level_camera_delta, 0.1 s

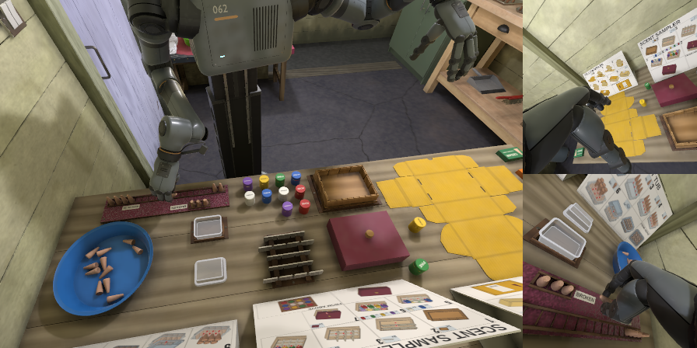R -297 658 439, -25 96 9, -19 5 -98, 1, tips 17 33 123, 24 57 125, 6 44 70, -13 41 62. L 442 326 616, 0 100 -1, -50 1 86, 96, tips 17 13 122, 29 -106 123, 6 -107 125, -18 -107 121. Base. Camera 1551, 0 78 62, 100 1 0

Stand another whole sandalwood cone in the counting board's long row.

R531501519499503464499t501503499i500496499m500500500r500500500 L500500500
